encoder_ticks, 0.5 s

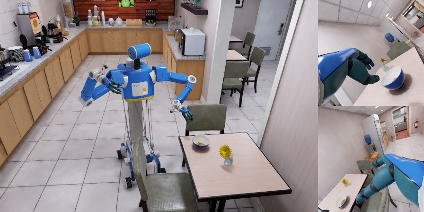R joints 37 65 19 114 -92 79 -104, 525 -260 1342, 22 86 -47, 97 -25 1, 96, tips 15 -12 123, 21 106 124, 4 106 125. L joints 17 78 -56 128 -36 -69 111, 536 330 942, 70 16 -69, -68 -15 -72, 31, tips 15 -24 125, 22 -70 125, 4 -70 125. Torso joints 635. Base. Camera 1967 -509 2000, -82 31 -49, 35 94 1
2470,2791,2260,3340,1006,2944,864,96,15,-12,123,21,106,124,4,106,125,2244,2937,1414,3505,1643,1265,3311,31,15,-24,125,22,-70,125,4,-70,125,635,0,0,2048

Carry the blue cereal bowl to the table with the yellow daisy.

2470,2791,2260,3340,1006,2944,864,96,15,-12,123,21,106,124,4,106,125,2234,2959,1423,3543,1652,1248,3305,31,15,-24,125,22,-70,125,4,-70,125,635,0,0,2048
